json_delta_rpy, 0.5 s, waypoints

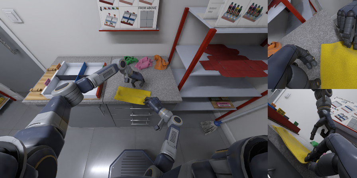R 473 -85 11, 59 46 -67, 53 41 74, 0, tips 13 39 125, 24 47 125, 6 51 126, -10 41 57, -22 41 52. L 587 -28 61, 0 0 -100, -20 98 0, 30, tips 15 -25 125, 23 -69 126, 6 -70 126, -10 -40 66, -21 -39 60. Base. Head 0 52. Camera 109 1 636, 61 0 -79, 0 -100 0

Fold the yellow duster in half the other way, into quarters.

{"right": {"position": {"x": 0.2, "y": -0.1, "z": -0.2}, "thumb": {"thumb_x": 7.5, "thumb_y": 38.9, "thumb_z": -21.2}, "index": {"index_x": -7.5, "index_y": -17.4, "index_z": -8.9}, "middle": {"middle_x": -2.1, "middle_y": -19.1, "middle_z": -12.0}, "ring": {"ring_x": -1.0, "ring_y": 1.4, "ring_z": -1.3}, "little": {"little_x": 0.5, "little_y": -0.2, "little_z": 0.6}}, "left": {"position": {"x": -15.3, "y": -62.5, "z": -13.0}, "rotation": {"roll": 0.3, "pitch": -0.3, "yaw": -14.6}, "thumb": {"thumb_x": 0.1, "thumb_y": 0.2, "thumb_z": 0.0}, "index": {"index_x": 0.0, "index_y": 0.7, "index_z": 0.0}, "middle": {"middle_x": 0.0, "middle_y": -0.1, "middle_z": 0.0}, "ring": {"ring_x": 0.0, "ring_y": 0.0, "ring_z": 0.3}, "little": {"little_x": 0.3, "little_y": 0.0, "little_z": 0.2}}, "base": {"forward": -0.2, "left": 0.1, "turn_left": 0.0}}
